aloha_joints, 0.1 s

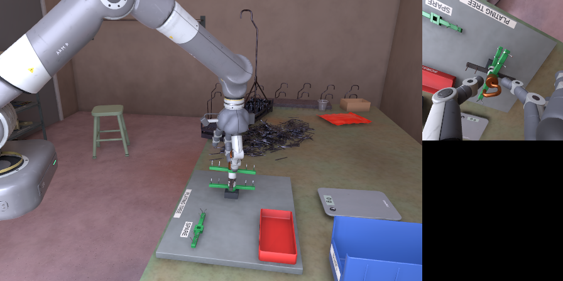R joints -6 42 11 85 -26 63 -85, 668 151 144, 0 1 -100, 4 100 1, 37, tips 0 -31 175, 30 124 157, 0 29 178, -30 124 157. Torso joints 672. Base. Camera 384 -762 574, 22 91 -36, 97 -23 1
[-0.113, 0.732, 0.188, 1.479, -0.448, 1.104, -1.489, 0.24, 0.000, -0.031, 0.175, 0.030, 0.124, 0.157, 0.000, 0.029, 0.178, -0.030, 0.124, 0.157, 0.672, 0.000, 0.000, 0.000]

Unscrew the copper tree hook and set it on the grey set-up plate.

[-0.183, 0.725, 0.085, 1.481, -0.362, 1.095, -1.069, 0.24, 0.000, -0.031, 0.175, 0.030, 0.124, 0.157, 0.000, 0.029, 0.178, -0.030, 0.124, 0.158, 0.672, 0.000, 0.000, 0.000]
